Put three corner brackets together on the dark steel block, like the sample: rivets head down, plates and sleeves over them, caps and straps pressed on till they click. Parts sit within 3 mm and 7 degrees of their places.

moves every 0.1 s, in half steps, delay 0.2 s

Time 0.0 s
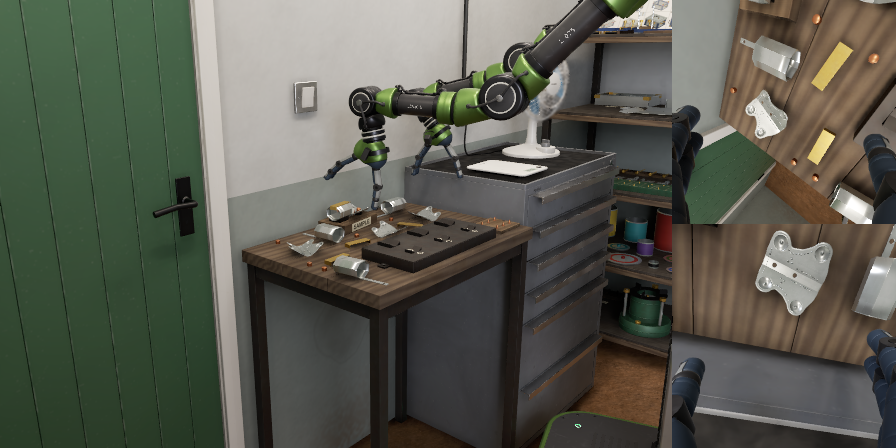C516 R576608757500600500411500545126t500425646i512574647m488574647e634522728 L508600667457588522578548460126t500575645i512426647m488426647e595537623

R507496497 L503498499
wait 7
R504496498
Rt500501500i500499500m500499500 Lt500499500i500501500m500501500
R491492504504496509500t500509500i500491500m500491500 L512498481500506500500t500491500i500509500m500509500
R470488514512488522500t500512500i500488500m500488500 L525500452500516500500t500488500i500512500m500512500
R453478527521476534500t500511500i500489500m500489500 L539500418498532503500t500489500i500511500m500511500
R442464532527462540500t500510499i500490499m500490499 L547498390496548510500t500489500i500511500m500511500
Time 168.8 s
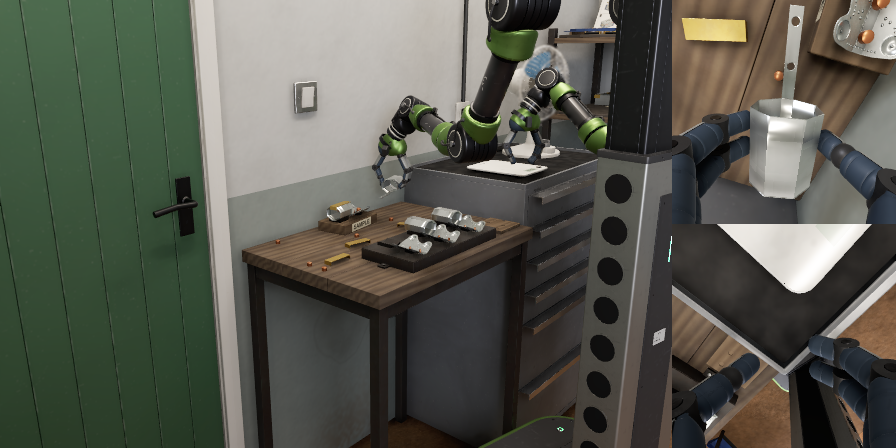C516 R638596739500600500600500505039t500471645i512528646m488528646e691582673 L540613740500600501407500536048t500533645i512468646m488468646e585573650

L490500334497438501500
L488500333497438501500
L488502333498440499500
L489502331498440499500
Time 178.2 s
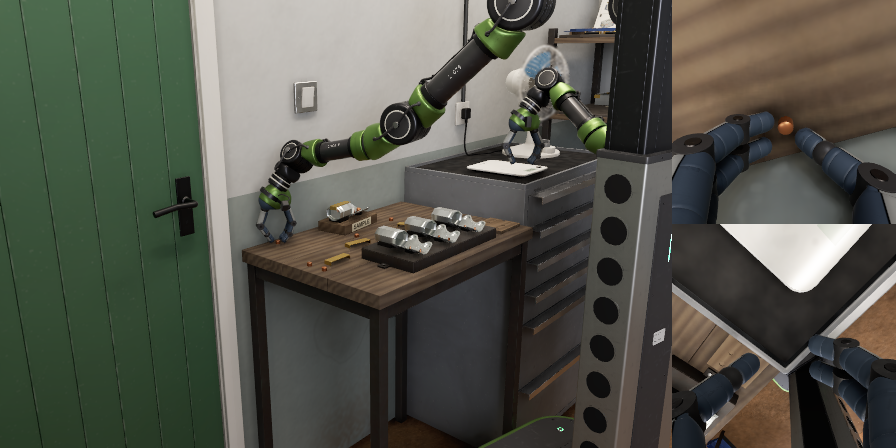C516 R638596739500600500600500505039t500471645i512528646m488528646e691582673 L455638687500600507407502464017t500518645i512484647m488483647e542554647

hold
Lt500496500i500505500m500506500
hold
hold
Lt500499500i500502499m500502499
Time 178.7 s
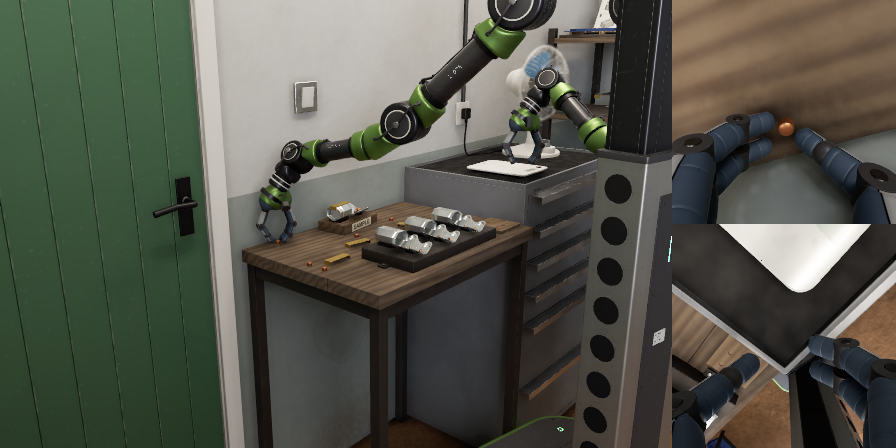C516 R638596739500600500600500505039t500471645i512528646m488528646e691582673 L455638687500600507407502464014t500516645i512485647m488486647e541554647

Lt500497499i500503499m500503499
L501500498500500500500
hold
hold
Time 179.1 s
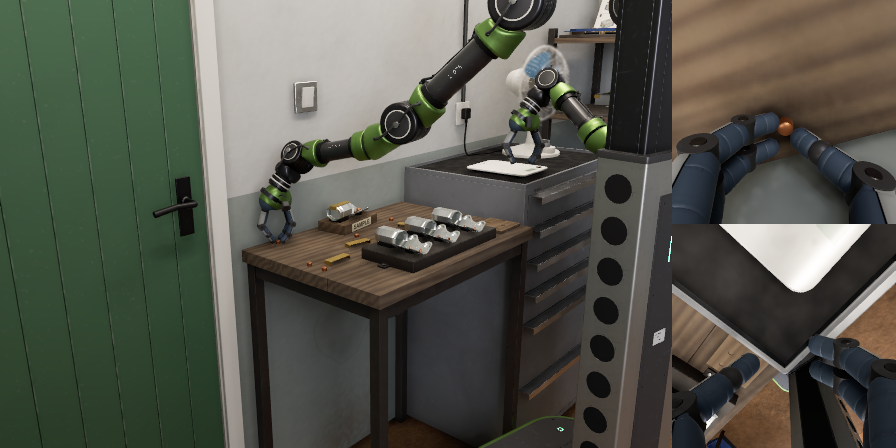C516 R638596739500600500600500505039t500471645i512528646m488528646e691582673 L455639687500600507407502464007t500513645i512488646m488490646e541554647

hold
hold
L504496498
L504494498
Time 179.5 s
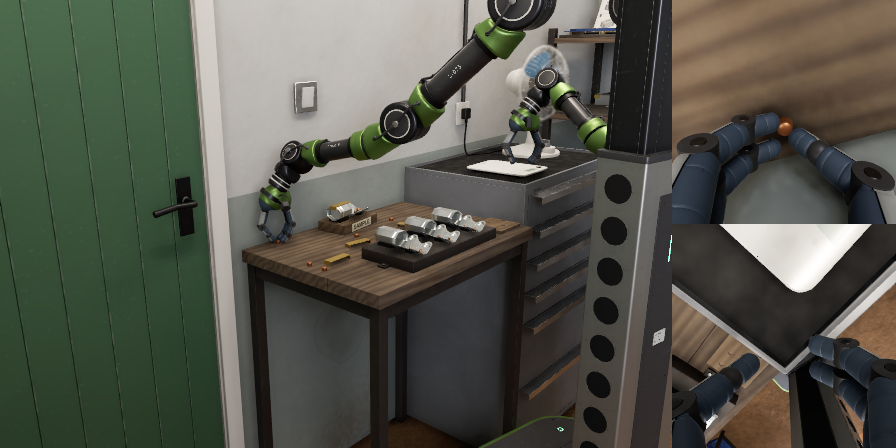C516 R638596739500600500600500505039t500471645i512528646m488528646e691582673 L455639687500600507407502464006t500512645i512488646m488491646e541554647

L503486499
L503476499
L509460494500498500500
L517444484
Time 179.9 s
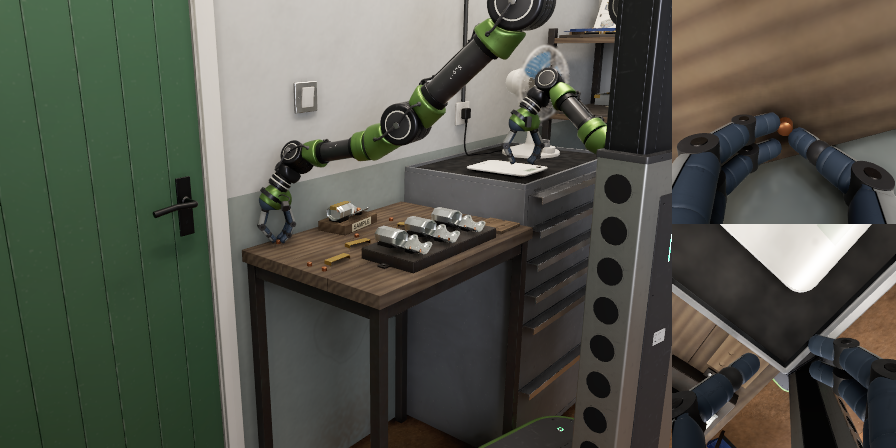C516 R638596739500600500600500505039t500471645i512528646m488528646e691582673 L455638687500600507407502464006t500512645i512488646m488491646e542555647

L532426471500494500500i500503499
L551412459497492501500
L583418446497490501500
L612434437496490500500
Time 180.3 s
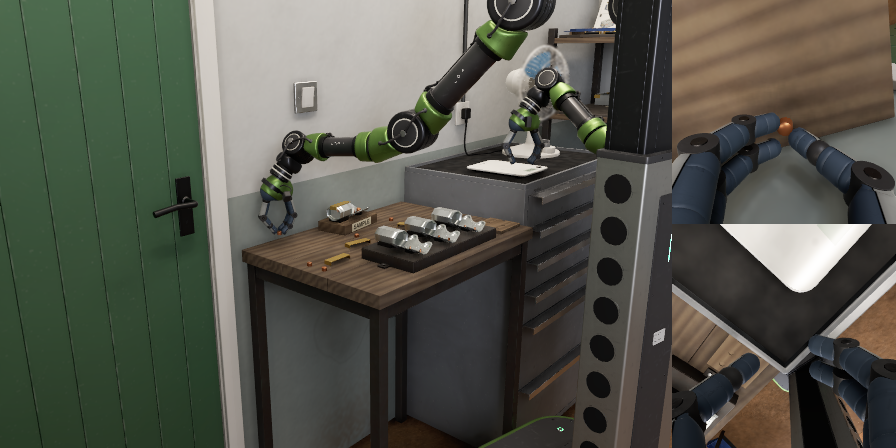C516 R638596739500600500600500505039t500471645i512528646m488528646e691582673 L458628684499600507408502462006t500512645i512488646m488491646e550563642

L633456434497490498500
L641472432497488498500
L644484434497488498500
L646494435497488498500
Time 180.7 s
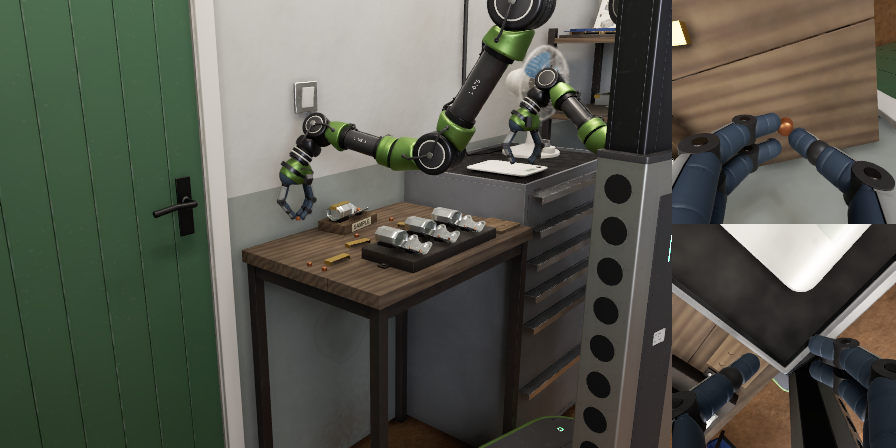C516 R638596739500600500600500505039t500471645i512528646m488528646e691582673 L476617674499600505410501457005t500512645i512489646m488491646e568575632

L648498436497488498500
L649500435497488498500
L649500435497488498500
L646502435497488498500
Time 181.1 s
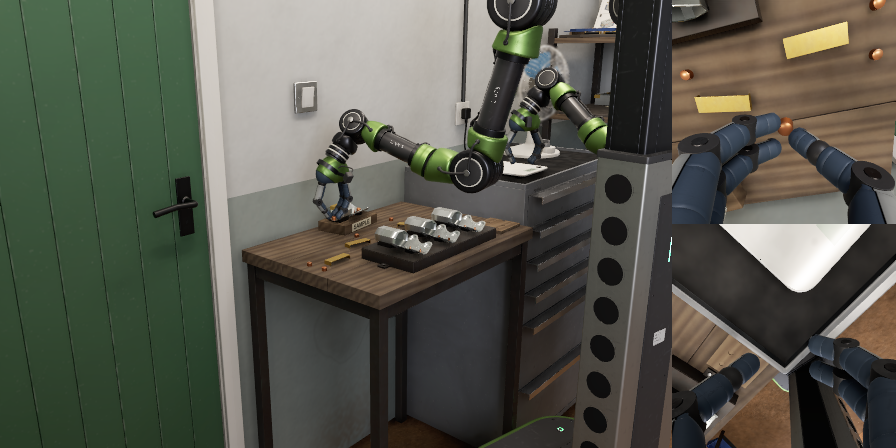C516 R638596739500600500600500505039t500471645i512528646m488528646e691582673 L501616663498600504413501450005t500512645i512489646m488491646e588581620

L642504438497488498500
L637506439497488498500
L624510445497490498500
L605518452497490498500
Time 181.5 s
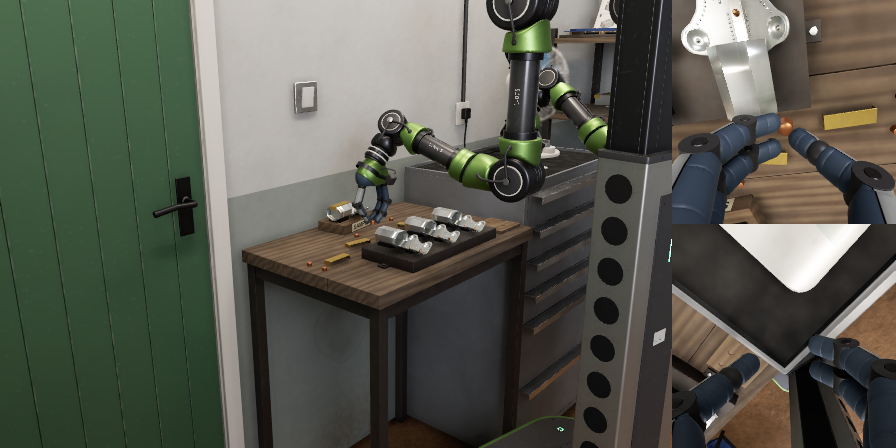C516 R638596739500600500600500505039t500471645i512528646m488528646e691582673 L526616653499600502417500444005t500512645i512489646m488491646e607581605

L571532469
L539544482498496499500
L514538492
hold
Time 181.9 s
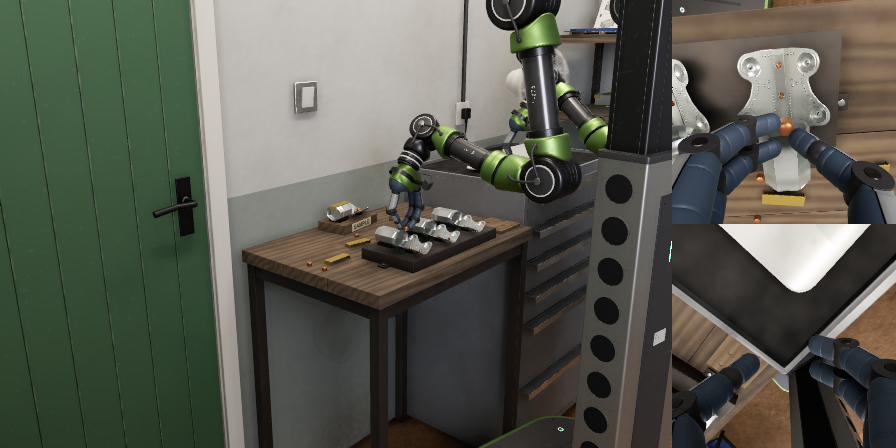C516 R638596739500600500600500505039t500471645i512528646m488528646e691582673 L542620645499600500420500440005t500512645i512489646m488491646e616579594

hold
hold
hold
hold
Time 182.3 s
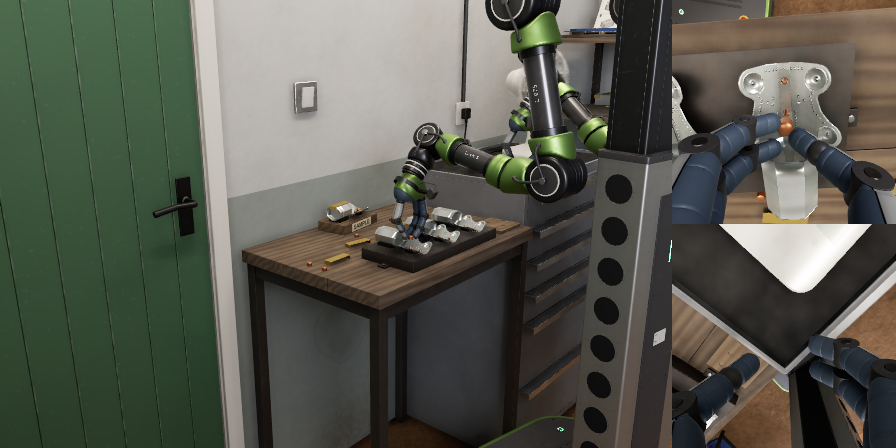C516 R638596739500600500600500505039t500471645i512528646m488528646e691582673 L543624645499600500420500440005t500512645i512489646m488491646e617578594

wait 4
L498506499
L497512498
L498518496
L499518497
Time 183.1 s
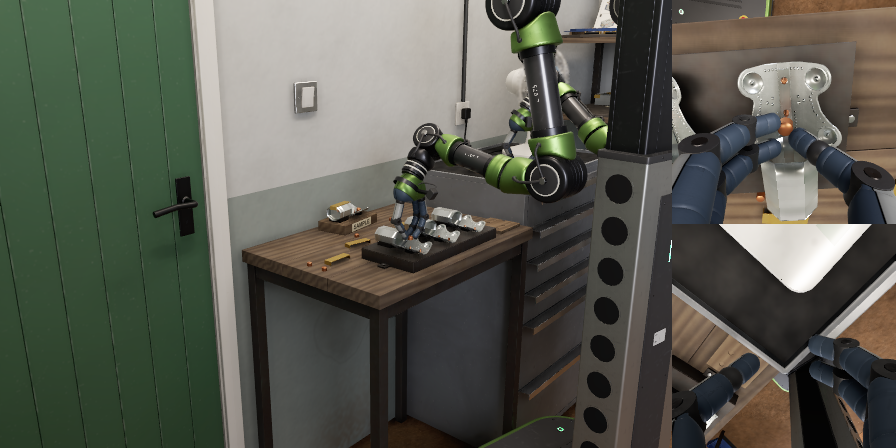C516 R638596739500600500600500505039t500471645i512528646m488528646e691582673 L543625645499600500420500440005t500512645i512489646m488491646e616578594

L502518497
L501516498
L501512498
L501510498
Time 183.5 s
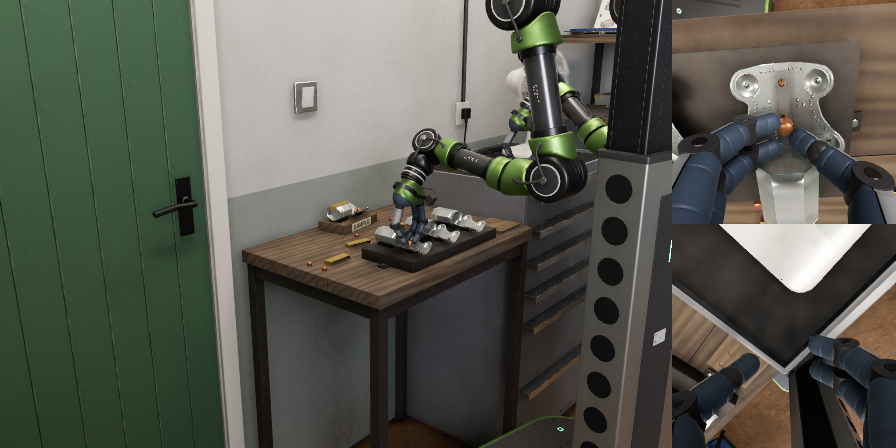C516 R638596739500600500600500505039t500471645i512528646m488528646e691582673 L543628645499600500420500440005t500512645i512489646m488491646e617578594

hold
hold
hold
hold
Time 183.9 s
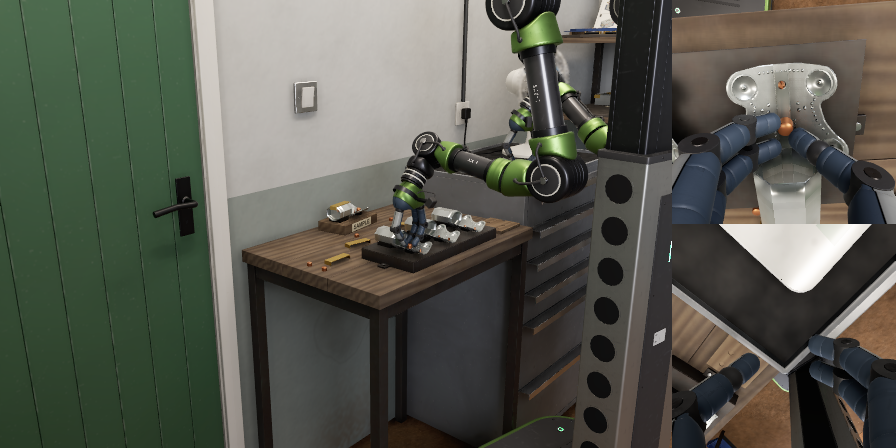C516 R638596739500600500600500505039t500471645i512528646m488528646e691582673 L543629645499600500420500440005t500512645i512489646m488491646e617578594

Lt500499500i500501500
Lt500501500i500501500
Lt500502500i500498500m500498500
L501498498t500503500i500497500m500497500
Lt500504500i500496500m500495500
Lt500508500i500492500m500489500
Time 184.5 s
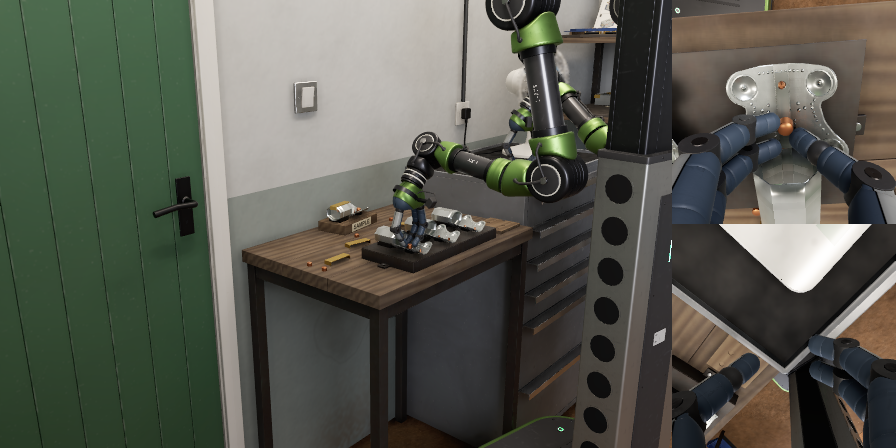C516 R638596739500600500600500505039t500471645i512528646m488528646e691582673 L543629645499600500420500440008t500514645i512488646m488491646e617578594

Lt500515500i500485500m500483500
Lt500517501m500483501
Lt500518501i500488500m500483501
L501504498t500517502i500490501m500484502
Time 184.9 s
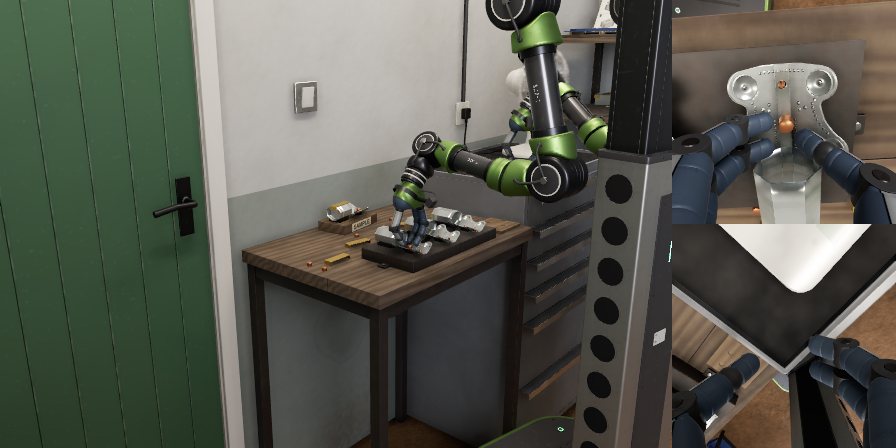C516 R638596739500600500600500505039t500471645i512528646m488528646e691582673 L542629645499600500420499440023t500520644i512480646m488482645e617578594

Lt500516502i500490501m500484502
L501508498t500516502m500485502
L501508498499500497500t500516502i500491501m500485502
L501506498i500492501m500485502
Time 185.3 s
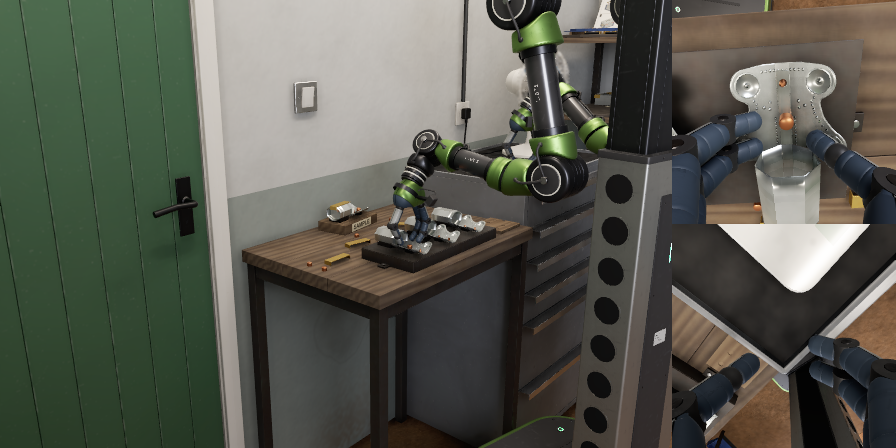C516 R639596739500600500600500505039t500471645i512528646m488528646e691582673 L543628645499600500420499440037t500528644i512473645m488475645e617578594

L501502498t500510502i500495501m500490502
L501498498t500497500i500503500m500500501
L502492497t500487498i500511499m500509500
L500486496500500500500t500477493i500518496m500517496
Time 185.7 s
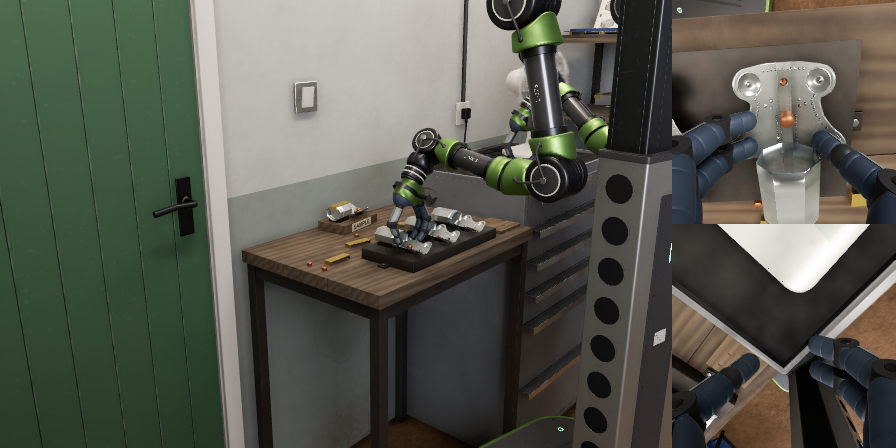C516 R638596739500600500600500505039t500471645i512528646m488528646e691582673 L543627645500600500420500439045t500532645i512469646m488471645e616579594

L501482498t500477492i500518495m500518495
Lt500510503i500493502m500493502
hold
L501498498
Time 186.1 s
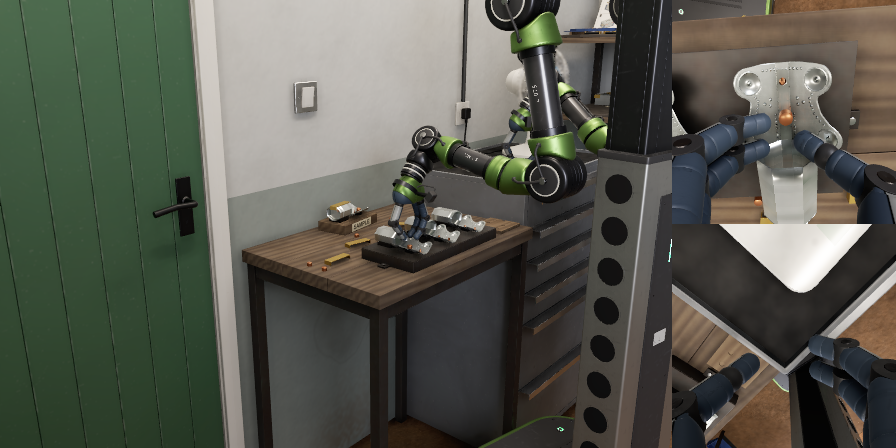C516 R638596739500600500600500505039t500471645i512528646m488528646e691582673 L543625645500600500421500439007t500510639i512486642m488486642e616579594

hold
hold
L512498503
L525498509500502500500
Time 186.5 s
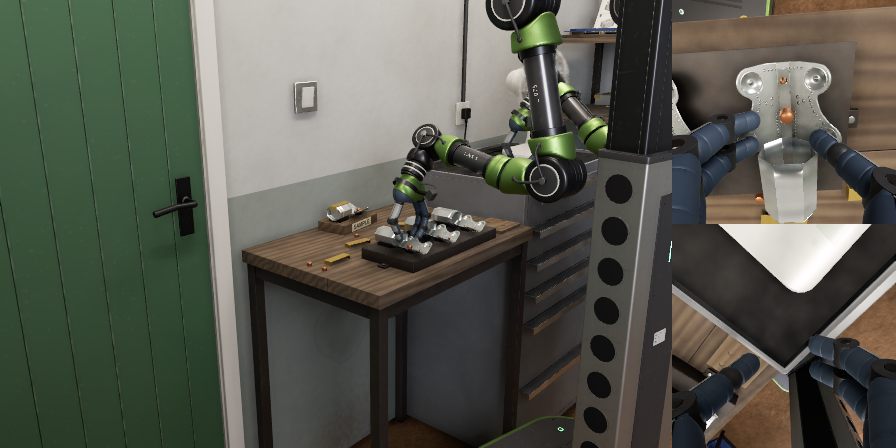C516 R638596739500600500600500505039t500471645i512528646m488528646e691582673 L543625645500600500420500439041t500530645i512472647m488472647e616579594

L535500512
L537502513500502500500
L529506511500502500500
L520510505
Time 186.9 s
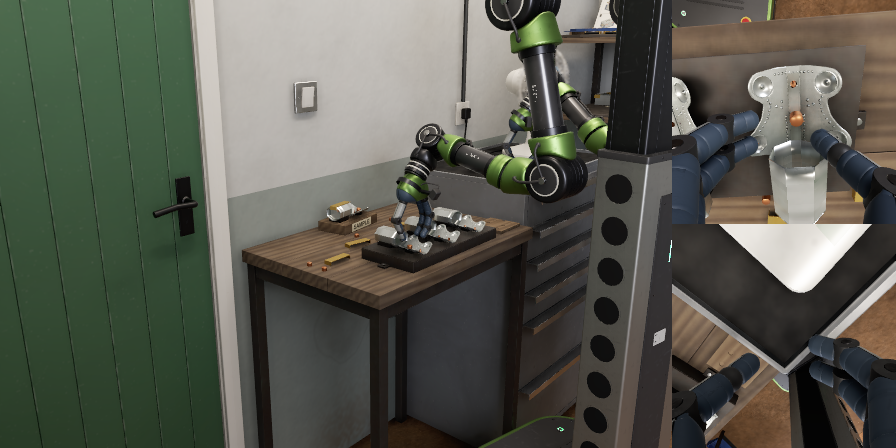C516 R638596739500600500600500505039t500471645i512528646m488528646e691582673 L547625647500600500420500440042t500530646i512472647m488472647e616578591

L511516502501502498500
L506520499
L501526498
L501528498
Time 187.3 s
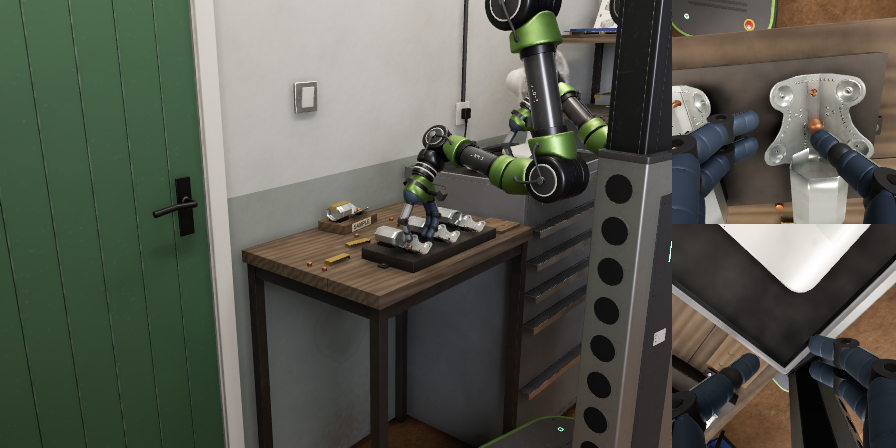C516 R638596739500600500600500505039t500471645i512528646m488528646e691582673 L550627648500600500419500441042t500530646i512472647m488472647e616578590

L501530498
L503532499t500500501
L503532499t500501502
Lt500502502
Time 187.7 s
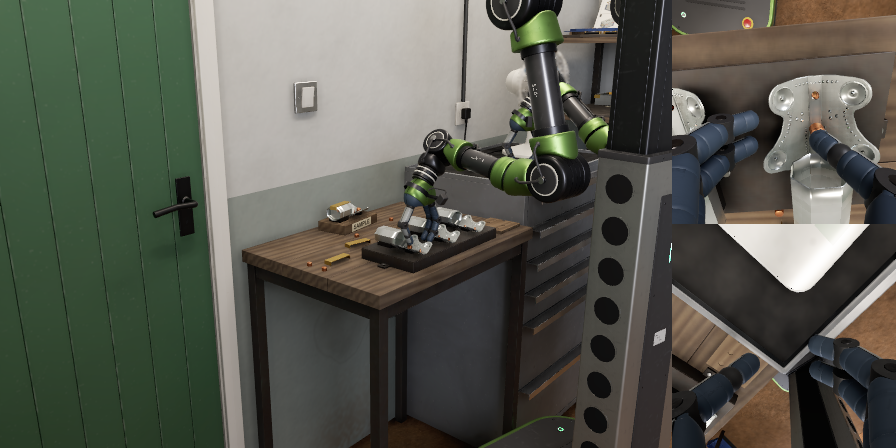C516 R639596739500600500600500505039t500471645i512528646m488528646e691582673 L549628648498600499419498441040t500529644i512472647m488472647e616577589

Lt500502503
hold
hold
Lt500503504
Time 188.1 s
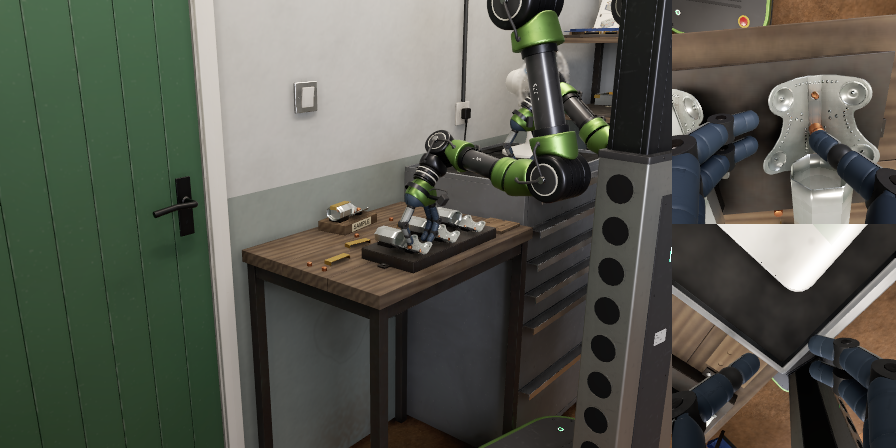C516 R639596739500600500600500505039t500471645i512528646m488528646e691582673 L549628648496600499419496441040t500529644i512472647m488472647e615578589

L501520498
L501500498
L501488498t500503503
L499482497t500503502
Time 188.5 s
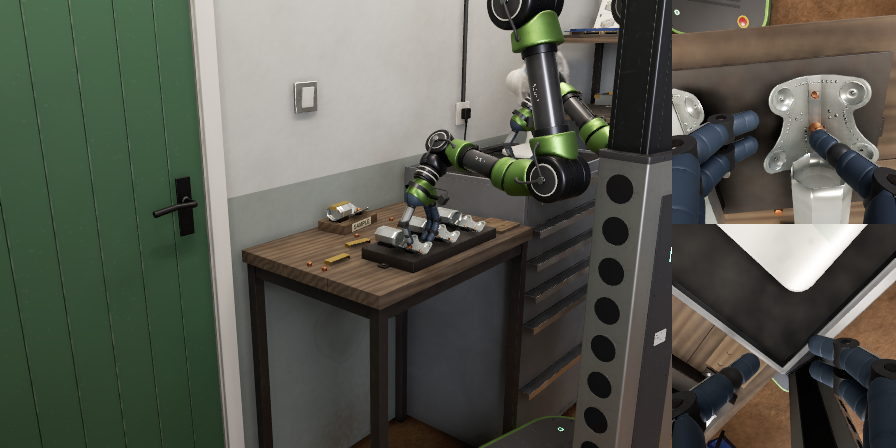C516 R639596739500600500600500505039t500471645i512528646m488528646e691582673 L550628648497600499419497441041t500530646i512472647m488472647e615578589

L499478497
L501478498t500499499
L504482498t500498498
hold
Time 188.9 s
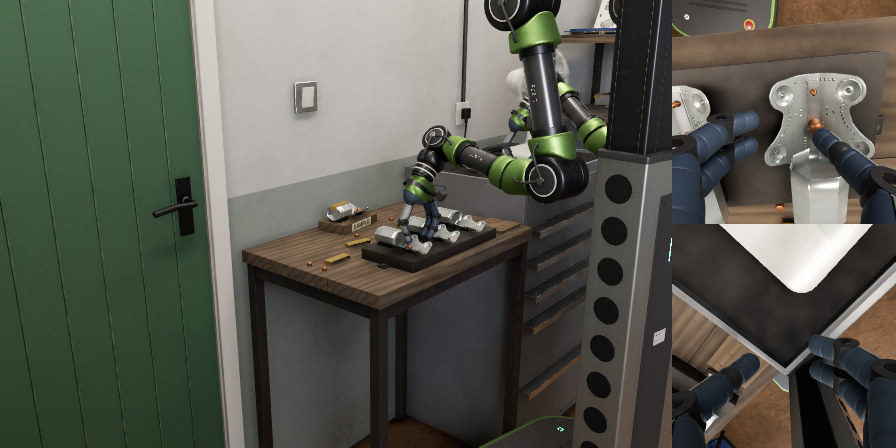C516 R638596739500600500600500505039t500471645i512528646m488528646e690582673 L549625648500600500419500441044t500532648i512472647m488472647e616578590

hold
hold
hold
L483478494500494500500t500491500i500509500m500509500
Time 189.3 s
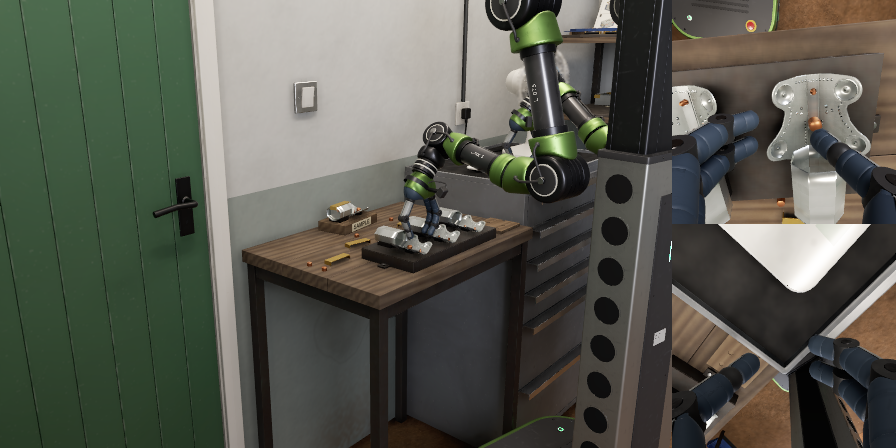C516 R638596739500600500600500505039t500471645i512528646m488528646e691582673 L550624648500600500419500441042t500530646i512472647m488472647e616578590

L461456487500488500500t500495499i500503499m500504499
L424450479500480500500t500483494i500513496m500513496
L392460469500474500500t500494500i500505500m500506500
L368474463499470502500t500497501i500503501m500503501
